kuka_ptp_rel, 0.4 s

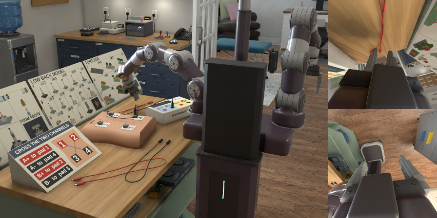R joints 8 1 2 122 0 55 -8, 345 -227 1054, 0 0 -100, 0 -100 0, 94. L joints 71 51 19 59 51 46 41, 366 692 888, 61 6 -79, 41 83 38, 30. Torso joints 665. Base. Camera -1510 -311 1600, 86 37 -35, 40 -92 0

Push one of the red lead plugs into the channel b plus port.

L: PTP_REL {A1 -3.45, A2 3.65, A3 -0.20, A4 -0.49, A5 11.53, A6 0.28, A7 13.99}
